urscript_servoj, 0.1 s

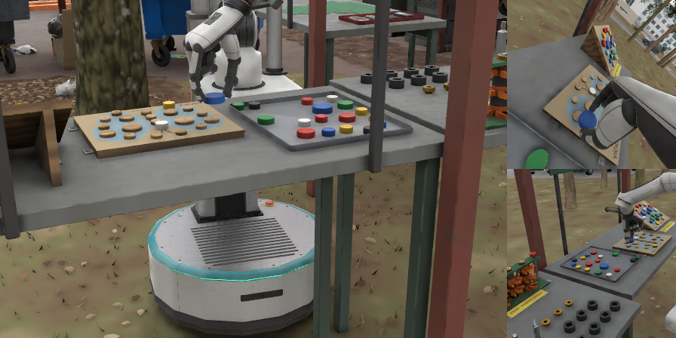R joints 9 14 99 -59 68 67, 625 -197 83, 0 1 -100, 26 -97 -1, 28, tips 21 32 176, 21 99 178, 9 64 89, -14 60 80, -31 59 72. Torso joints 397. Camera 2175 -516 483, -90 24 -35, 26 96 -1
servoj([0.1488, 0.2427, 1.7317, -1.0234, 1.1846, 1.1756])
rq_move(203)
set_thumb([0.021, 0.032, 0.176])
set_index([0.021, 0.099, 0.178])
set_middle([0.009, 0.064, 0.089])
set_ring([-0.014, 0.060, 0.080])
set_little([-0.031, 0.059, 0.072])
set_torso([0.397])

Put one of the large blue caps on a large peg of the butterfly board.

servoj([0.2274, 0.2836, 1.6939, -1.0149, 1.1279, 1.1481])
rq_move(232)
set_thumb([0.022, 0.041, 0.175])
set_index([0.022, 0.090, 0.176])
set_little([-0.030, 0.059, 0.072])
